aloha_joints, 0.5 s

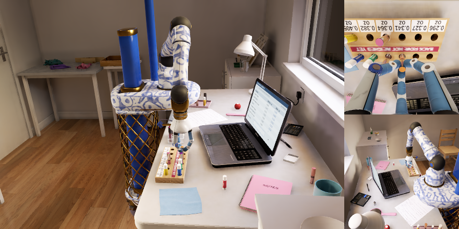R joints 67 51 -13 96 18 35 -150, 168 -480 80, -1 0 -100, 50 87 0, 9, tips 0 -11 146, 12 7 146, -11 6 146. Torso joints 573. Base. Camera 307 -1600 695, -14 92 -37, 99 13 -5
[1.177, 0.892, -0.230, 1.679, 0.307, 0.606, -2.626, 0.06, 0.000, -0.011, 0.146, 0.012, 0.007, 0.146, -0.011, 0.006, 0.146, 0.573, 0.000, 0.000, 0.000]

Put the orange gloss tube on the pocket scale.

[1.064, 0.671, -0.301, 1.818, 0.283, 0.695, -2.570, 0.00, 0.000, 0.001, 0.139, -0.003, -0.002, 0.136, 0.004, -0.003, 0.136, 0.574, 0.000, 0.000, 0.000]
